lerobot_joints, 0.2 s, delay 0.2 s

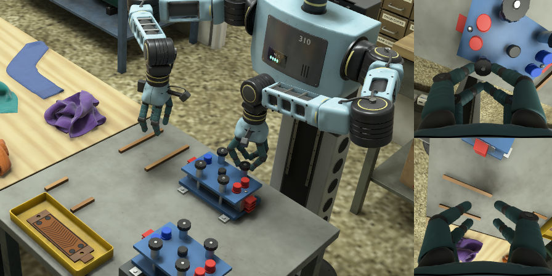R joints 79 52 -79 113 -95 95 -143, 437 -187 144, 0 0 -100, 92 39 0, 37, tips 18 -27 131, 19 27 131, -19 27 131, -19 -27 131. L joints 95 31 -103 125 -92 79 28, 329 54 108, 0 0 -100, 41 -91 0, 21, tips 18 19 129, 19 -18 131, -19 -4 126, -19 5 126. Torso joints 745. Base. Camera 1441 819 1125, -63 -52 -58, -68 73 9
{"right_j1.pos": 79.0, "right_j2.pos": 52.0, "right_j3.pos": -78.6, "right_j4.pos": 112.9, "right_j5.pos": -95.4, "right_j6.pos": 95.2, "right_j7.pos": -143.1, "right_grip.pos": 33, "right_thumb_x.pos": 18.1, "right_thumb_y.pos": -26.8, "right_thumb_z.pos": 130.7, "right_index_x.pos": 18.6, "right_index_y.pos": 26.8, "right_index_z.pos": 131.0, "right_middle_x.pos": -18.6, "right_middle_y.pos": 26.7, "right_middle_z.pos": 130.9, "right_ring_x.pos": -18.6, "right_ring_y.pos": -26.7, "right_ring_z.pos": 131.0, "left_j1.pos": 95.1, "left_j2.pos": 31.1, "left_j3.pos": -103.1, "left_j4.pos": 125.3, "left_j5.pos": -92.4, "left_j6.pos": 78.8, "left_j7.pos": 28.4, "left_grip.pos": 19, "left_thumb_x.pos": 18.4, "left_thumb_y.pos": 18.6, "left_thumb_z.pos": 129.3, "left_index_x.pos": 18.6, "left_index_y.pos": -18.3, "left_index_z.pos": 130.6, "left_middle_x.pos": -18.6, "left_middle_y.pos": -3.9, "left_middle_z.pos": 125.8, "left_ring_x.pos": -18.6, "left_ring_y.pos": 5.4, "left_ring_z.pos": 126.2, "t1.pos": 744.6, "forward.pos": 0.0, "left.pos": 0.0, "turn_left.pos": 0.0}

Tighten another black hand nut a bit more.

{"right_j1.pos": 78.8, "right_j2.pos": 52.0, "right_j3.pos": -78.7, "right_j4.pos": 112.9, "right_j5.pos": -95.5, "right_j6.pos": 95.0, "right_j7.pos": -143.1, "right_grip.pos": 33, "right_thumb_x.pos": 18.1, "right_thumb_y.pos": -27.2, "right_thumb_z.pos": 130.3, "right_index_x.pos": 18.6, "right_index_y.pos": 27.0, "right_index_z.pos": 130.5, "right_middle_x.pos": -18.6, "right_middle_y.pos": 26.2, "right_middle_z.pos": 130.9, "right_ring_x.pos": -18.6, "right_ring_y.pos": -26.4, "right_ring_z.pos": 131.1, "left_j1.pos": 96.4, "left_j2.pos": 34.1, "left_j3.pos": -104.7, "left_j4.pos": 127.3, "left_j5.pos": -92.6, "left_j6.pos": 77.9, "left_j7.pos": -18.5, "left_grip.pos": 5, "left_thumb_x.pos": 18.4, "left_thumb_y.pos": -11.5, "left_thumb_z.pos": 113.3, "left_index_x.pos": 18.6, "left_index_y.pos": 27.6, "left_index_z.pos": 96.6, "left_middle_x.pos": -18.6, "left_middle_y.pos": 27.1, "left_middle_z.pos": 100.8, "left_ring_x.pos": -18.6, "left_ring_y.pos": -25.7, "left_ring_z.pos": 101.1, "t1.pos": 745.9, "forward.pos": 0.1, "left.pos": 0.0, "turn_left.pos": 0.0}
